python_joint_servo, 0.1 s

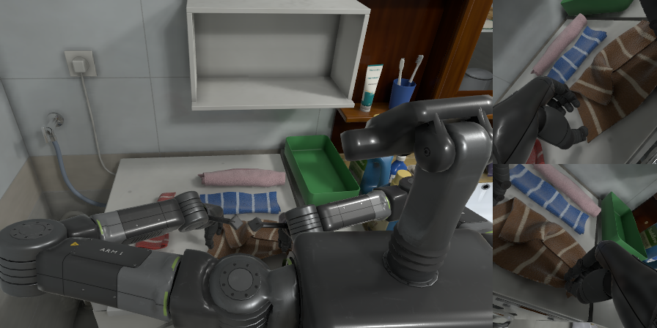R joints 76 2 -93 112 35 -107 106, 367 85 48, 5 0 -100, 100 -6 5, 0, tips 16 38 124, 24 50 126, 3 49 126, -12 47 121, -28 49 110. L joints 102 79 -119 131 47 -45 53, 397 273 50, 4 -2 -100, -95 30 -5, 34, tips 15 -22 124, 21 -71 125, 4 -71 125, -13 -71 122, -28 -73 109. Torso joints 292. Base. Camera -301 249 786, 81 -7 -58, -6 -100 3
right.servo_j([1.321, 0.038, -1.617, 1.955, 0.617, -1.872, 1.859])
right.gripper.move(0.000)
right.move_thumb(0.016, 0.038, 0.124)
right.move_index(0.024, 0.050, 0.126)
right.move_middle(0.003, 0.049, 0.126)
right.move_ring(-0.012, 0.047, 0.121)
right.move_little(-0.028, 0.049, 0.110)
left.servo_j([1.785, 1.373, -2.074, 2.286, 0.819, -0.789, 0.922])
left.gripper.move(0.034)
left.move_thumb(0.015, -0.022, 0.124)
left.move_index(0.021, -0.071, 0.125)
left.move_middle(0.004, -0.071, 0.125)
left.move_ring(-0.013, -0.071, 0.122)
left.move_little(-0.028, -0.073, 0.109)
torso.move(0.292)
base.move(0.000, 0.000, 0.000)

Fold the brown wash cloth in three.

right.move_thumb(0.018, 0.063, 0.114)
right.move_index(0.020, 0.035, 0.119)
right.move_middle(0.004, 0.041, 0.122)
left.servo_j([1.735, 1.364, -2.078, 2.302, 0.722, -0.798, 1.019])
left.move_thumb(0.015, -0.021, 0.124)
left.move_ring(-0.012, -0.071, 0.122)
left.move_little(-0.027, -0.073, 0.109)
